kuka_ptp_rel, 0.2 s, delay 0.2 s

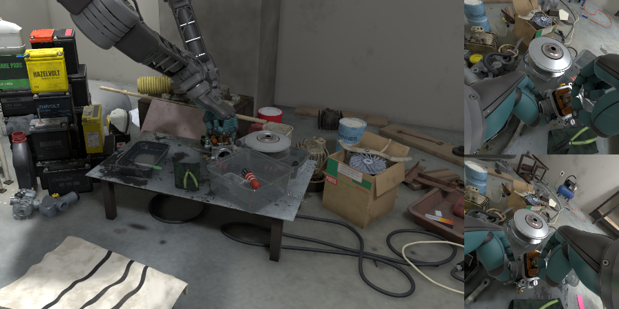R joints 42 4 -96 60 8 -68 108, 486 10 100, 0 0 -100, 94 -34 1, 0, tips 17 37 106, 19 53 107, 6 44 68, -10 41 61. L joints 58 15 -137 52 57 9 116, 477 63 58, -28 -70 -66, -89 -8 46, 18, tips 15 -23 124, 16 -68 125, 6 -44 68, -10 -41 61. Torso joints 9. Base. Camera 459 -1126 639, 4 89 -46, 100 -4 2

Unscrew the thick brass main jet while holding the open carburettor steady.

R: PTP_REL {A1 2.52, A2 2.50, A3 -3.45, A4 1.85, A5 1.11, A6 8.63, A7 -7.41}
R: GRIP(0.2)
R: SET_thumb({thumb_x 0.6, thumb_y 1.0, thumb_z 0.0})
R: SET_index({index_x 0.0, index_y -1.0, index_z -0.9})
R: SET_middle({middle_x 0.1, middle_y 0.1, middle_z -1.3})
L: PTP_REL {A1 0.01, A2 -0.01, A3 -0.27, A4 -0.18, A5 -0.03, A6 0.22, A7 0.19}
L: GRIP(2.8)
